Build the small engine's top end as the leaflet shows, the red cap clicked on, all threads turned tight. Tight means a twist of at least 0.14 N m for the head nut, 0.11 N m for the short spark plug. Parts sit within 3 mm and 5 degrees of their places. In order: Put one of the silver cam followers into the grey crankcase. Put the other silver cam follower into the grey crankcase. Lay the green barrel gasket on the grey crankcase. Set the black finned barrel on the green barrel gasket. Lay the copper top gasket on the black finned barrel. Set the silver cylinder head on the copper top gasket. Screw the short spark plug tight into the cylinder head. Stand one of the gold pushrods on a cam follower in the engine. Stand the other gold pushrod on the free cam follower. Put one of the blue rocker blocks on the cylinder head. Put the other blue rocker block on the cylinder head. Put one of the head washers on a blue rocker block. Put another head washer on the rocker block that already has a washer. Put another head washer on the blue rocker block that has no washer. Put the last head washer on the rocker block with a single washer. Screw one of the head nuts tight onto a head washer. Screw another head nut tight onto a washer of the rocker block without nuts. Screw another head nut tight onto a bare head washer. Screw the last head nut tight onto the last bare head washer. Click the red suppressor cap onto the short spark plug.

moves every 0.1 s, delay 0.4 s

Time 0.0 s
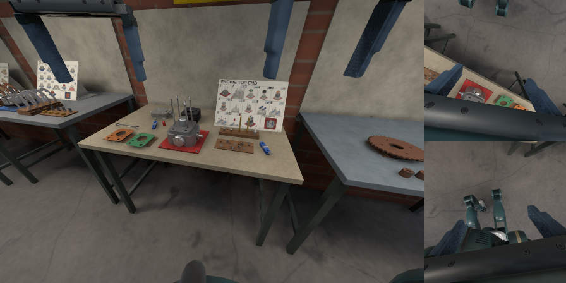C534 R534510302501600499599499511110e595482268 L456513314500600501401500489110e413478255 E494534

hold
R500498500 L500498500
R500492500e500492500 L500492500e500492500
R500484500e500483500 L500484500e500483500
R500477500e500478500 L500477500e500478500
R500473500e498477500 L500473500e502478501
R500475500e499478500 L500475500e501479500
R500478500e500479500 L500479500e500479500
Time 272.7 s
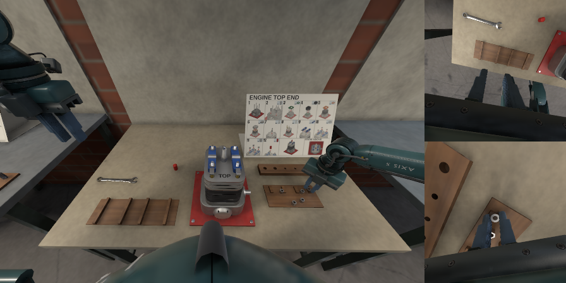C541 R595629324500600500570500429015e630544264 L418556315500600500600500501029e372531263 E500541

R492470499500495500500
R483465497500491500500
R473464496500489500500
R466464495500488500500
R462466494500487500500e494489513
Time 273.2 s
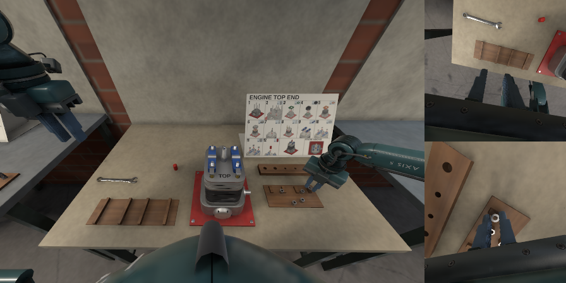C541 R595624324500600500571500430015e630542262 L418556315500600500600500501029e372531263 E500541

R459468493499487500500e492488518
R458469493499488500500e490486520
R458471493500488501500
R458471493500487501500
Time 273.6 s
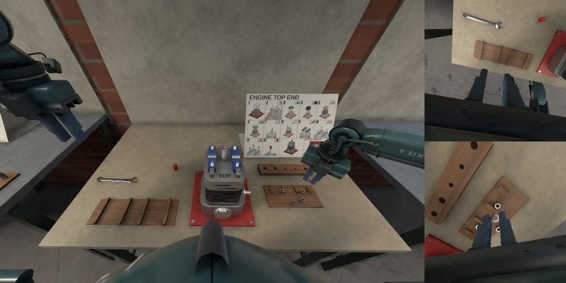C541 R581607321500600501583500445015e629539265 L418556315500600500600500501029e372531263 E500541

R457470493500487500500
R456471493500488500500
R456471493499488500500
R457471493499488501500
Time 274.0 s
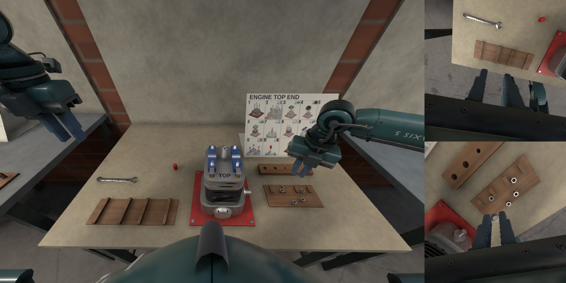C541 R565594319500600501591501459015e624532274 L418555315500600500600500501029e372531263 E500541

R457472492500487501500
R457472492500487500500e469479524
R457473493500488500500e467478522
R457476493500490501500e466482520
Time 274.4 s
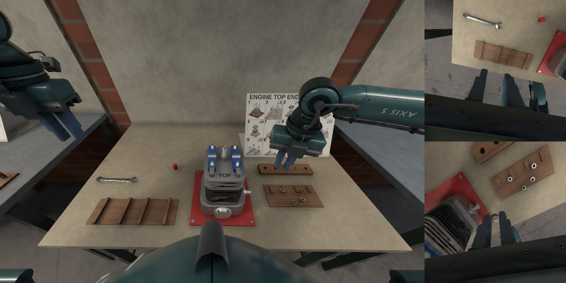C541 R547582315500600500597500477015e614526286 L418555315500600500600500501029e372531263 E500541

R460481493500493501500e467485517
R471489495
R482498497500499500500
R492502499
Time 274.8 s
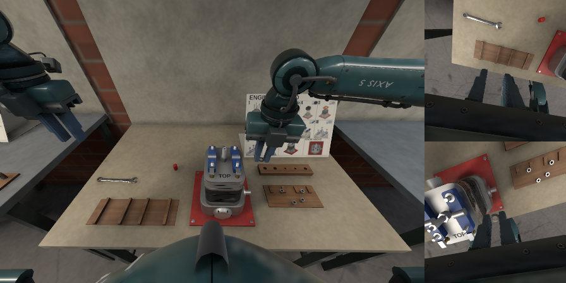C541 R529571312500600500600500495015e600518295 L418556315500600500600500501029e372531263 E500541

hold
hold
hold
R501508501
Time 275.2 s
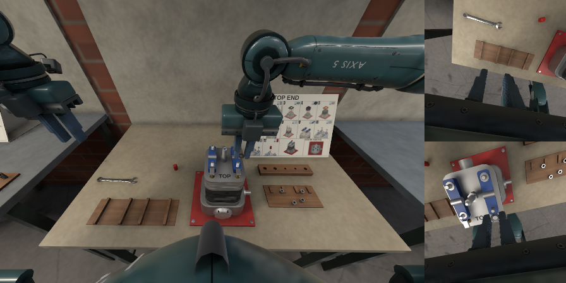C541 R518567310500600500600500500015e592515299 L418556315500600500600500501029e372531263 E500541

R501515502
R500515502
R500511501
R500509500
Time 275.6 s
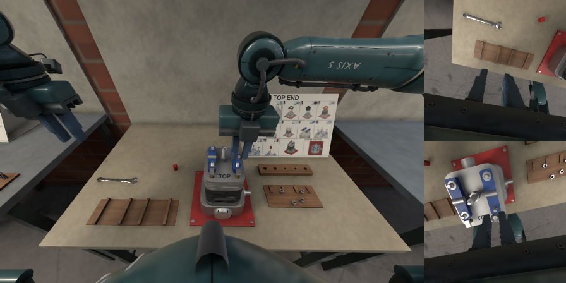C541 R518570310500600500600500499015e592516299 L418556315500600500600500501029e372531263 E500541

R500507500
R500504500
hold
hold
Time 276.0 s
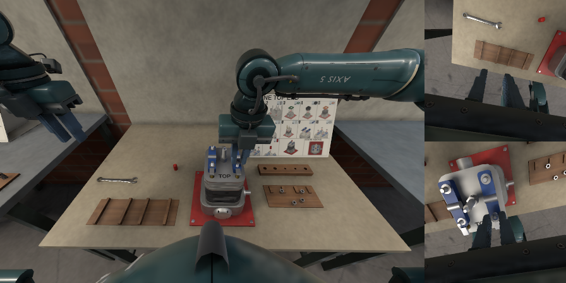C541 R518574311500600500600500499015e592519300 L418556315500600500600500501029e372531263 E500541

R500504500
R500508500499500500510
R500506500499500500507
R500502500
hold
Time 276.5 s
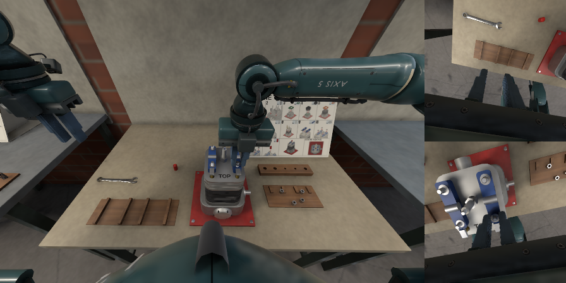C541 R518575311500600500600500499015e592520300 L418556315500600500600500501029e372531263 E500541

hold
hold
R500490500
R501479500500501500500
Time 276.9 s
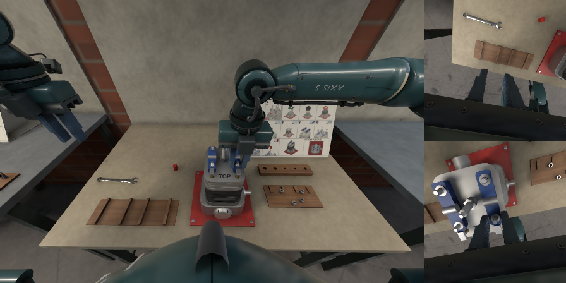C541 R518577311500600500600500499022e592520301 L418556315500600500600500501029e372531263 E500541

R508477501500504500500
R519485503500507500500
R533499507500510500500e528501483
R544511509500512500500e536508478
R546517509500513500500e535513477
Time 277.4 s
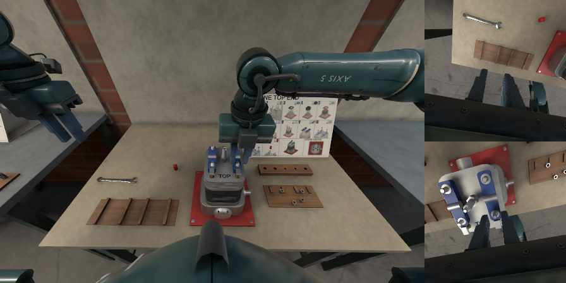C541 R519571311500600499600500497022e594518299 L418556315500600500600500501029e372531263 E500541

R542519508500513500500
R535519507500511499500
R531519506500510499500
R533524507500511500500
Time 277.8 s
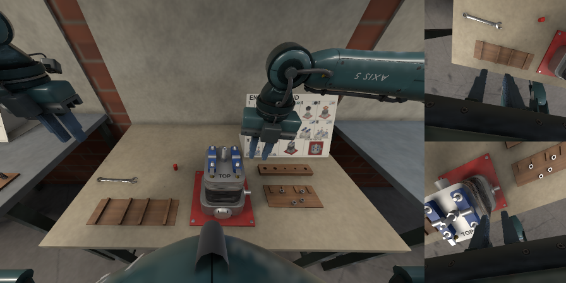C541 R535573314499600500598501480022e607521291 L418556315500600500600500501029e372531263 E500541

R538532508500513500500
R537538508501514499500
R533542506501513499500
R527546505e510515487
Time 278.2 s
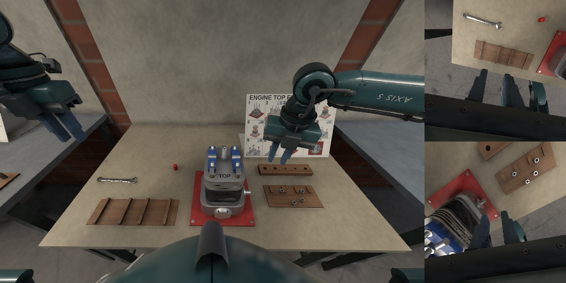C541 R550582317499600500593500464022e617527283 L418556315500600500600500501029e372531263 E500541

R521550504500502500500e505513493
R515551504
R510549502
R505540501
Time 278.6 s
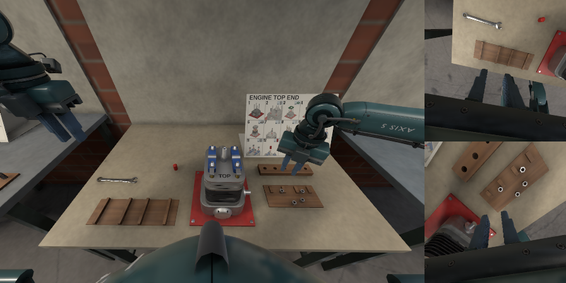C541 R564600320500600500586500449022e624535275 L418556315500600500600500501029e372531263 E500541

R501529500
R500515500
R500505500
hold
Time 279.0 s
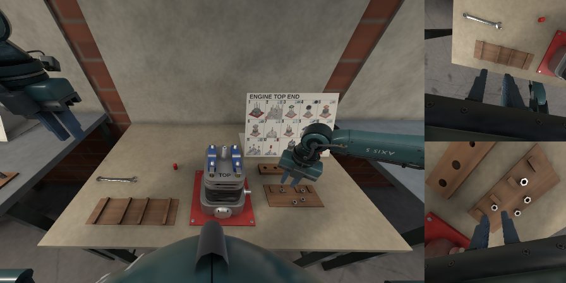C541 R568619321500600500586500449022e624541275 L418555315500600500600500501029e372531263 E500541

hold
R498505500500499499500
R497510501500498499500
R498511501
R500509501
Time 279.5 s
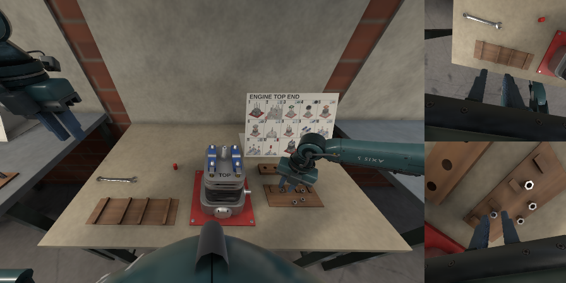C541 R568623321499600500586501449022e623542276 L418555315500600500600500501029e372531263 E500541

R500505500
hold
hold
R500500500500500500478
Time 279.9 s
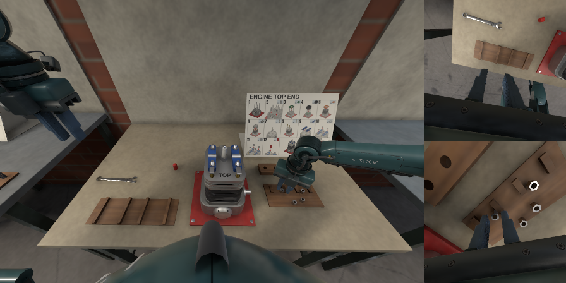C541 R568627321500600500587500450022e622544278 L418555315500600500600500501029e372531263 E500541

hold
hold
hold
hold
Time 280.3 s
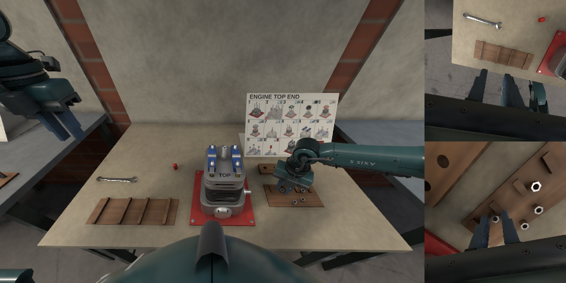C541 R568628321500600500587500450018e622544278 L418555315500600500600500501029e372531263 E500541

hold
R500489500500499500500
R499477500500496500500
R496464499500486500500
R492456498499475500500
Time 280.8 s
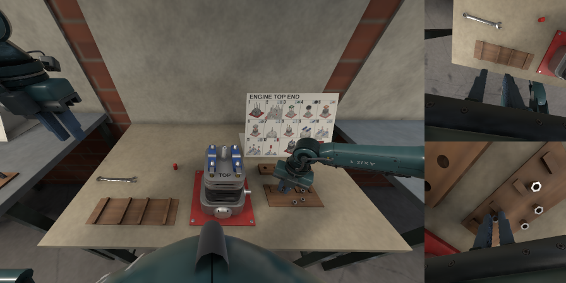C541 R568627321500600500587500451012e622544278 L418555315500600500600500501029e372531263 E500541

R485452497499469500500e497480503
R478452496500467500500
R472455495500467500500
R468458494499467500500
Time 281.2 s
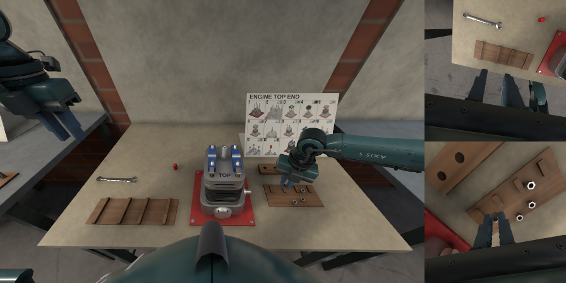C541 R565611321500600500597500475012e623539276 L418555315500600500600500501029e372531263 E500541

R465460493499467500500
R463461492500467500500
R462464492500468500500
R461467492500469500500e474479521
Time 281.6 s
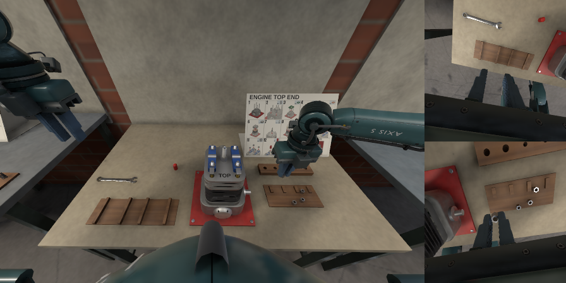C541 R555595319500600500598500518012e619532281 L418555315500600500600500501029e372531263 E500541

R460467492500469500500
R459467492500469500500
R459470491499473500500
R461475492499480500500
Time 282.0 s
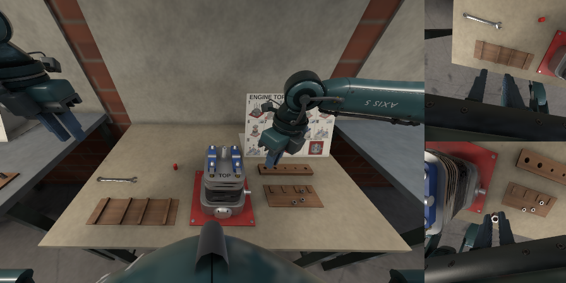C541 R539579315500600500579500561012e610524290 L418555315500600500600500501029e372531263 E500541

R471486494500489501500
R483497496
R493501499
R498501500
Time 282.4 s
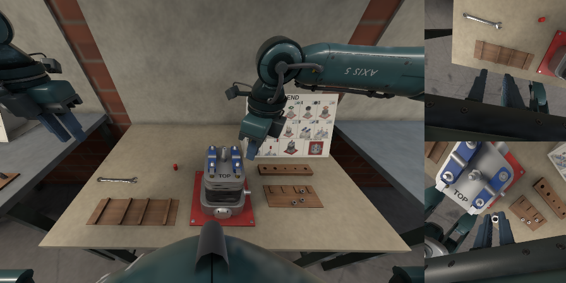C541 R522567312501600500549500587012e595517298 L418556315500600500600500501029e372531263 E500541

hold
hold
R501508500e501499499
R501514500e501502500
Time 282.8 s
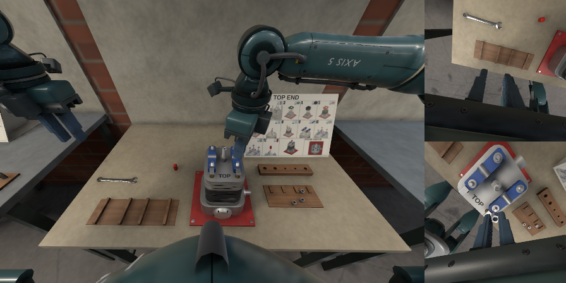C541 R517566311500600500547500588012e592516300 L418556315500600500600500501029e372531263 E500541

R500513500
R500510500
R500508501
R500507500
R500505500500500499500
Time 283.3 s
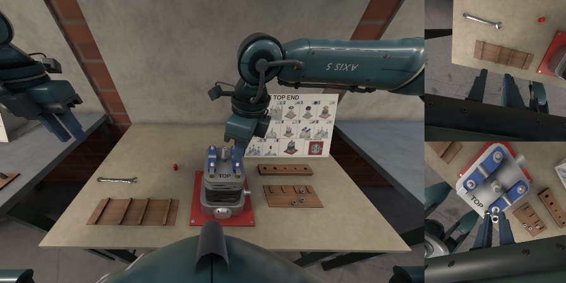C541 R518570310500600500547500588012e592517300 L418556315500600500600500501029e372531263 E500541

hold
hold
R501501500500524500500
R501501500500548500500
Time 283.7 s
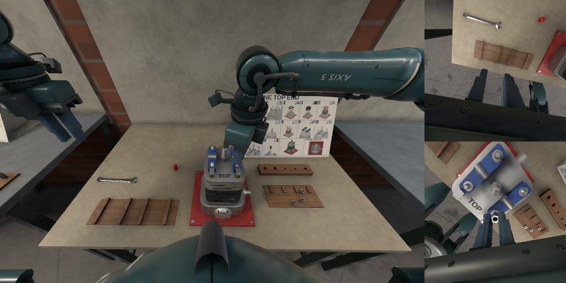C541 R517573311500600500547500588013e592519300 L418556315500600500600500501029e372531263 E500541

R501501500500558500500e500488496
R501501500500558501500
R501501500500558501500
R501501500500558500500e498488495
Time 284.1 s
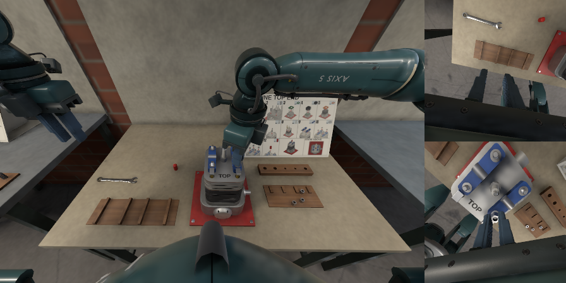C541 R518573311500600500566500575012e592517300 L418556315500600500600500501029e372531263 E500541

R501501500500558500500
R500501500500558500500e497486495
R500501500500558500500
R500501500500559501500
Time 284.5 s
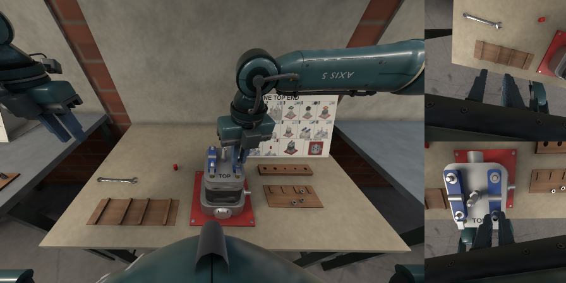C541 R518573311500600500600500500012e592512298 L418556315500600500600500501029e372531263 E500541

R500500500500559501500e497486493
R500500500500558501500
R500500500500558500500
R500500500500558500500e495484493
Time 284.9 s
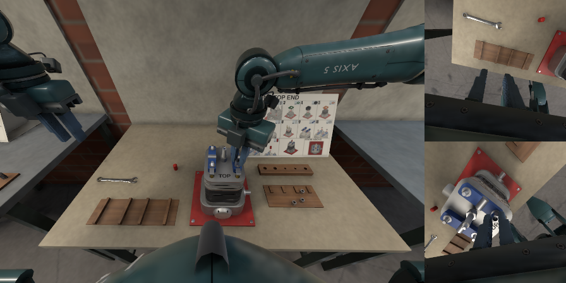C541 R518573311501600500565500424012e590507296 L418556315500600500600500501029e372531263 E500541

R500500500500558501500
R500500500500558501500e493482491
R500500500500558500500
R500500500500558500500
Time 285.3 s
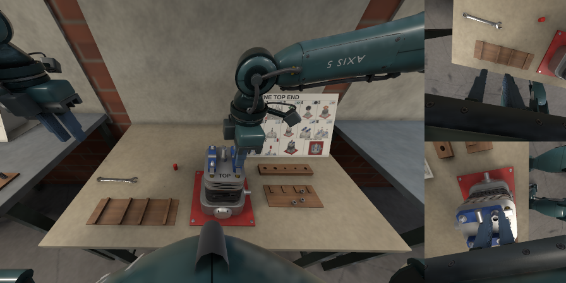C541 R518573311501600500485500401012e589501293 L418555315500600500600500501029e372531263 E500541

R500500500500558500500
R500500500500558500500e487481488
R499500500500558500500
R499500500500558500500
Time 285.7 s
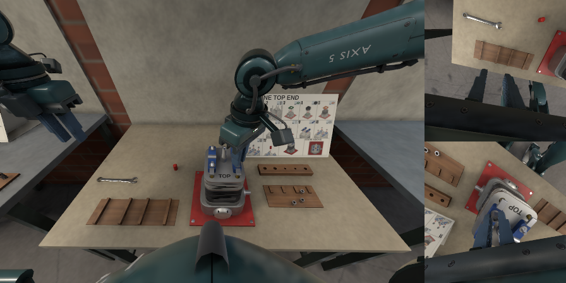C541 R518573310500600500416500447012e586494289 L418556315500600500600500501029e372531263 E500541

R499500500500558500500
R499500500501558501500e487486489
R499500500501558501500
R499500500500554501500e487488490
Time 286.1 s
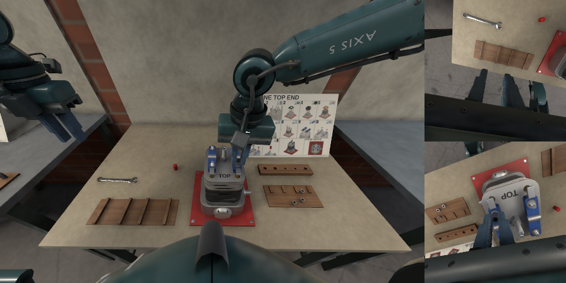C541 R518573310501600500404501529012e580486284 L418556315500600500600500501029e372531263 E500541

R499500500500534500500
R499500500500512500500
hold
hold
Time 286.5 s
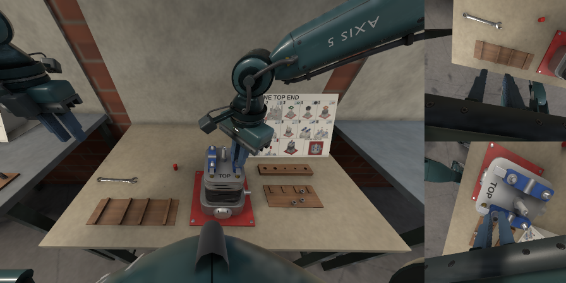C541 R518573311500600500459500591012e574480280 L418556315500600500600500501029e372531263 E500541

R500500500500476500510
R500500500500452500509
R500500500499441500500
R501501500500440500500
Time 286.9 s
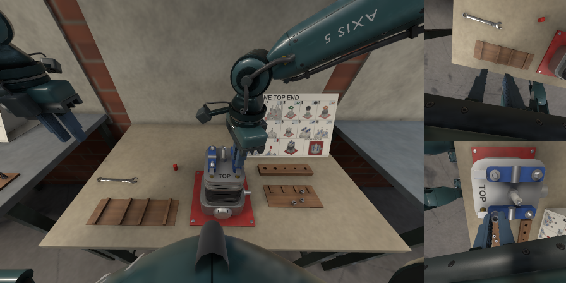C541 R518573311501600500478500598012e573479279 L418556315500600500600500501029e372531263 E500541

R501501501500441500500
R500500500500441499500
R500500500500441499500e509517511
R500501500500441499500
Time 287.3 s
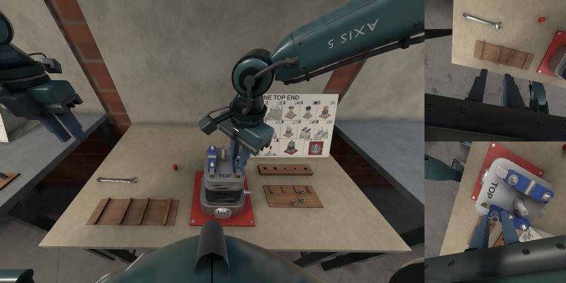C541 R518573311500600500416500554021e581487285 L418556315500600500600500501029e372531263 E500541

R500501500500441500500
R500500500500441500500e508516508
R501500500500441499500
R500501500500441499500
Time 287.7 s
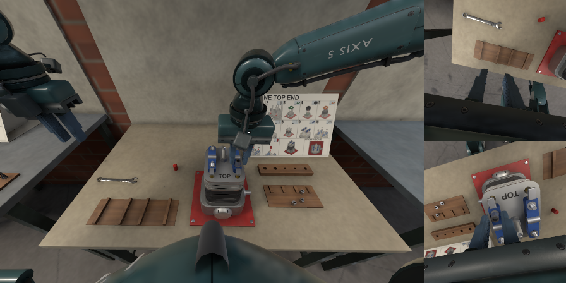C541 R518573311501600500402501481021e586495290 L418556315500600500600500501029e372531263 E500541

R500501500500441500500e506515507
R500501500500441500500
R500500500500441499500
R500500500500441499500e503513506
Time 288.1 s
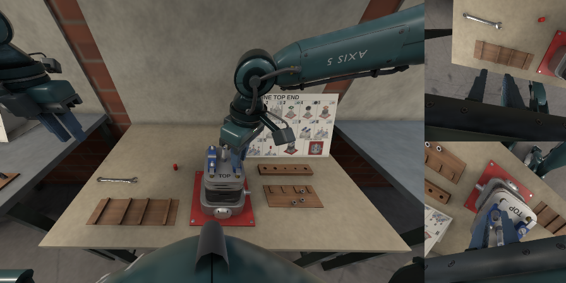C541 R518573311501600500451501413021e589502294 L418556315500600500600500501029e372531263 E500541

R500500500500441500500
R500501500500441500500
R500501500500441499500e502511504
R500500500500441499500
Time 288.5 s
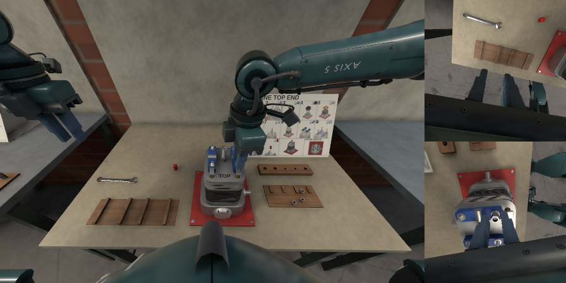C541 R518574311501600500535500406021e591508297 L418556315500600500600500501029e372531263 E500541

R500500500500440499500
R501500500500440499500e501511504
R500501500500441499500
R500501500499449500479
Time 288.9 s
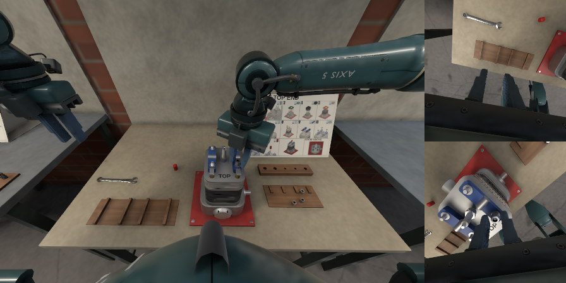C541 R518574311500600500594500467021e592513298 L418556315500600500600500501029e372531263 E500541

R500500500499489500500
R500500500500533500500e499491497
R500500500501555500500
R500500500501560500500
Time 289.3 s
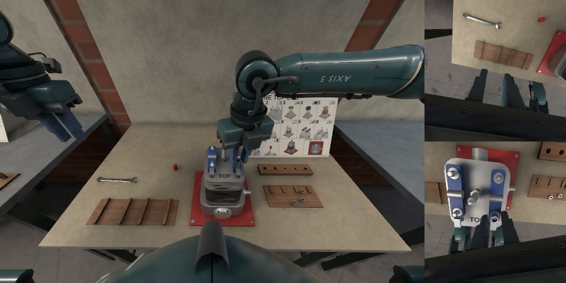C541 R518574311500600500586499550021e592519300 L418556315500600500600500501029e372531263 E500541

R500500500500560500500e499487496
R500500500500560501500
R500500500500559501500
R500500500500559501500e498486494
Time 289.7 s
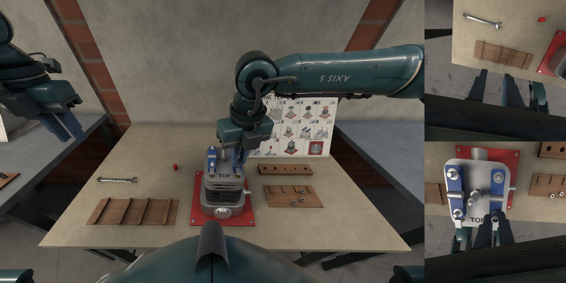C541 R518574311500600500600500508013e592515299 L418555315500600500600500501029e372531263 E500541

R500500500500559500500
R500500500500559500500
R500500500500559501500e497486494
R500500500500559501500
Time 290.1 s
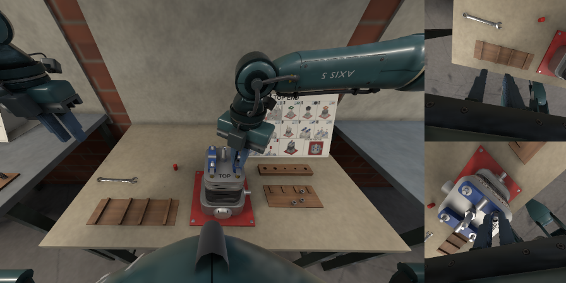C541 R518574311500600500570500428013e591510297 L418556315500600500600500501029e372531263 E500541

R500499500500559500500
R500499500500560500500e494484492
R500499500500560500500
R500499500500559500500
